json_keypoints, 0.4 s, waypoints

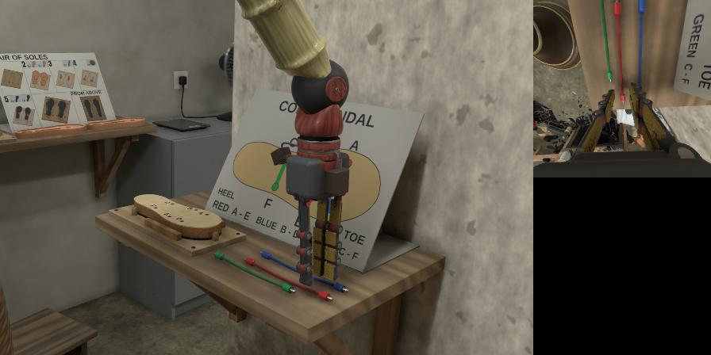R 597 -211 45, 0 -5 -100, 100 -2 0, 30. Camera -31 -711 407, 69 67 -26, 71 -71 4
{"arm": {"points": [597.0, -204.7, 165.0, 572.4, -210.5, 45.1, 622.1, -211.2, 45.2]}}

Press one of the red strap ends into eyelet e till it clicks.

{"arm": {"points": [598.0, -206.4, 139.3, 576.9, -212.3, 19.4, 619.1, -212.5, 19.4]}}
